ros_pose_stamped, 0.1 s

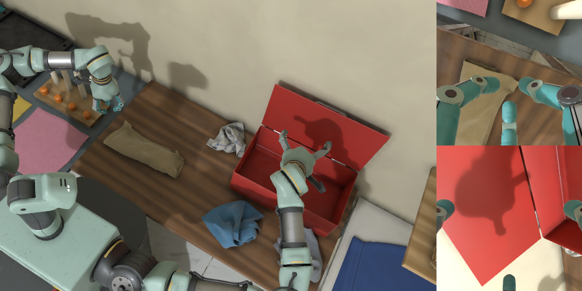R 582 -433 287, 83 2 -55, -38 74 -56, 132, tips 0 -74 147, 64 37 147, -64 37 147. L 488 225 115, 0 0 -100, 65 76 0, 26, tips 0 21 147, 18 -10 147, -19 -10 147. Base. Camera -85 -412 1232, 49 18 -85, 49 -87 10
right_pose: {position: {x: 0.5816, y: -0.4335, z: 0.2875}, orientation: {x: -0.324, y: 0.820, z: -0.165, w: 0.443}}
right_gripper: {position: 0.1318}
right_thumb: {thumb_x: 0.0000, thumb_y: -0.0744, thumb_z: 0.1468}
right_index: {index_x: 0.0639, index_y: 0.0371, index_z: 0.1465}
right_middle: {middle_x: -0.0636, middle_y: 0.0368, middle_z: 0.1471}
left_pose: {position: {x: 0.4881, y: 0.2249, z: 0.1151}, orientation: {x: -0.346, y: -0.938, z: -0.002, w: 0.002}}
left_gripper: {position: 0.0262}
left_thumb: {thumb_x: 0.0000, thumb_y: 0.0211, thumb_z: 0.1468}
left_index: {index_x: 0.0182, index_y: -0.0103, index_z: 0.1466}
left_middle: {middle_x: -0.0186, middle_y: -0.0105, middle_z: 0.1466}
base: {forward: 0.0000, left: 0.0000, turn_left: 0.000}

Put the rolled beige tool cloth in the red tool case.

right_pose: {position: {x: 0.5535, y: -0.3859, z: 0.2669}, orientation: {x: -0.376, y: 0.837, z: -0.153, w: 0.367}}
right_gripper: {position: 0.1320}
right_thumb: {thumb_x: 0.0000, thumb_y: -0.0744, thumb_z: 0.1469}
right_index: {index_x: 0.0643, index_y: 0.0372, index_z: 0.1468}
right_middle: {middle_x: -0.0639, middle_y: 0.0369, middle_z: 0.1470}
left_pose: {position: {x: 0.4879, y: 0.2248, z: 0.1151}, orientation: {x: -0.346, y: -0.938, z: -0.002, w: 0.001}}
left_thumb: {thumb_x: 0.0000, thumb_y: 0.0212, thumb_z: 0.1470}
left_index: {index_x: 0.0186, index_y: -0.0102, index_z: 0.1472}
left_middle: {middle_x: -0.0193, middle_y: -0.0108, middle_z: 0.1467}
